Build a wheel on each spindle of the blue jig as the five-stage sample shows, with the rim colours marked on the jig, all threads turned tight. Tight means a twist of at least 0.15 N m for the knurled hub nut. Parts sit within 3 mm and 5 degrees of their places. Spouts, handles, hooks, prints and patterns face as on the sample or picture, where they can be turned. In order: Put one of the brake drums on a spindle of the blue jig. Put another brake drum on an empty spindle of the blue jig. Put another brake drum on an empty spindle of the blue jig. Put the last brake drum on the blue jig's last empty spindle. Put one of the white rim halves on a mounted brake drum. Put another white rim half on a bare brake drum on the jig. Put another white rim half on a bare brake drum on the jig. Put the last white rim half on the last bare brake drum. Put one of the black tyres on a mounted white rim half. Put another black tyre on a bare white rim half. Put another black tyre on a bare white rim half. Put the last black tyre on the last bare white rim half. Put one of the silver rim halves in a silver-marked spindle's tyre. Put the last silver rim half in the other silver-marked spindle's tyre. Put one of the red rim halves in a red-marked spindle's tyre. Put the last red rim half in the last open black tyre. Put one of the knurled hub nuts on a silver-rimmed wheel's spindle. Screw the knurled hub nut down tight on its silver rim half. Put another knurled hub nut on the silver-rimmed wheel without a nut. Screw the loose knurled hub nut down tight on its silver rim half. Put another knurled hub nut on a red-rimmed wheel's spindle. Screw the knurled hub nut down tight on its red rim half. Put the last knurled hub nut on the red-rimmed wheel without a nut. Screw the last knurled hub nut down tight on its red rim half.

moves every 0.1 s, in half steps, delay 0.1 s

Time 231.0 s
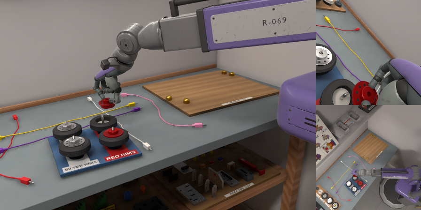C521 R462589476501600500426500567007t518528604i518567605m507533579r492530571l482531563e508534450

R486504484499498502500
hold
hold
hold
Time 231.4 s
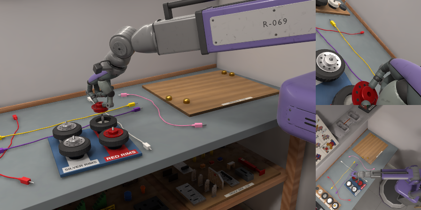C521 R458590471500600500425500566007t518528604i518567605m507533579r492530571l482531563e504536446

hold
hold
R504498500
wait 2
R503496502
hold
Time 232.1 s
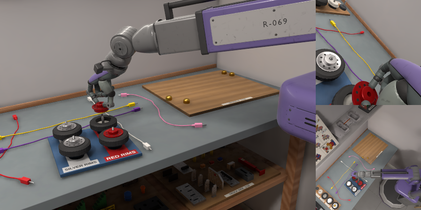C521 R458590472500600500425500566007t518528604i518567605m507533579r492530571l482531563e504536447

R502500501
R503510499
R503520499501500503500
R503524499
